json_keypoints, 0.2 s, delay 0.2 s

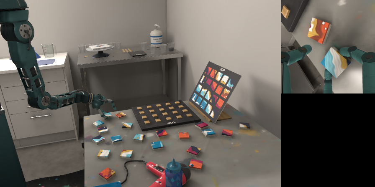R 511 67 27, 51 -14 -85, -82 21 -53, 67, tips 0 -50 152, 33 19 150, -32 19 151. Base. Camera -136 -1174 705, 55 75 -37, 79 -61 -6
{"arm": {"points": [449.3, 83.2, 128.9, 546.2, 57.5, 49.9, 474.8, 76.0, 4.1], "thumb": [0.0, -50.0, 152.3], "index": [32.9, 19.0, 150.4], "middle": [-32.2, 18.6, 150.6]}, "base": [0.0, 0.0, 0.000]}

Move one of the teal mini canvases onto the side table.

{"arm": {"points": [450.0, 82.7, 132.2, 553.6, 55.3, 57.5, 468.8, 77.3, 3.1], "thumb": [0.0, -53.2, 152.3], "index": [42.5, 24.9, 152.2], "middle": [-43.0, 24.7, 152.3]}}
